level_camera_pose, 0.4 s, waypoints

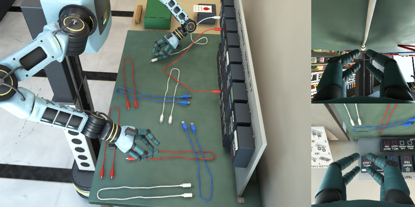R -15 886 548, 84 53 -7, 9 0 100, 14, tips 19 -15 131, 19 15 131, -19 15 131, -19 -15 131. L 2 1069 1249, -75 53 -40, 48 0 -88, 12, tips 19 14 131, 19 -14 131, -19 -15 131, -19 15 131. Base. Camera 1112, 0 76 65, 100 0 0
R496721387584553493509500600014t500500500i500500500m500500500r500500500 L501767562425553460548500412012t500500500i500500500m500500500r500500500 B500500500

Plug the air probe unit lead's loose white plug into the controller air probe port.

Rt500499500i500501501m500501501r500499500 L500771562425553460547500412012i500499500
